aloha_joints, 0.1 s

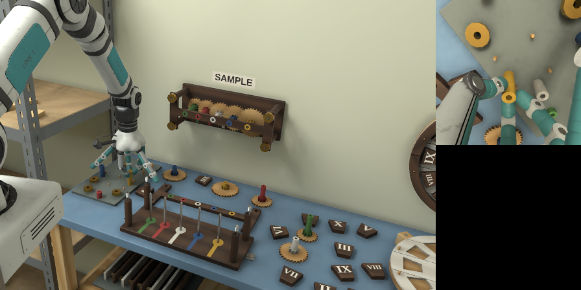R joints 7 49 93 0 38 3, 631 -66 59, 0 0 -100, 98 -18 0, 13, tips 0 -15 147, 111 -36 131, 9 12 147, -8 12 147, -113 -37 129. Torso joints 778. Base. Camera -422 -462 688, 90 10 -43, 14 -99 6
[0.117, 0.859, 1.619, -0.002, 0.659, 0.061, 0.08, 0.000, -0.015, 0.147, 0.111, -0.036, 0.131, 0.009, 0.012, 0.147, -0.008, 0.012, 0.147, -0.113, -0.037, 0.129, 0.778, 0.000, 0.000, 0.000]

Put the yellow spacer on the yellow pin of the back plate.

[0.117, 0.859, 1.619, -0.001, 0.659, 0.061, 0.00, 0.000, -0.012, 0.145, 0.113, -0.037, 0.129, 0.007, 0.009, 0.145, -0.006, 0.009, 0.145, -0.113, -0.036, 0.129, 0.778, 0.000, 0.000, 0.000]
